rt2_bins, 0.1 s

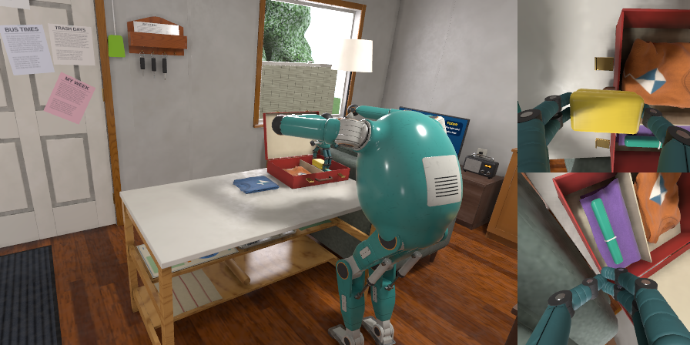R 641 -139 168, 10 32 -94, 28 90 33, 0, tips 0 -5 145, 12 4 146, -12 3 146. L 427 108 142, 0 0 -100, 100 6 0, 88, tips 0 56 145, 12 -49 146, -12 -49 147. Base. Camera -975 1093 684, 86 -38 -34, -39 -92 6

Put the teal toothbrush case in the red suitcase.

0 132 125 131 136 127 122 255 128 126 129 128 129 128 128 130 128 133 125 128 128 128 128 108 128 128 128 128 128 128 128 128 128 128 128 128
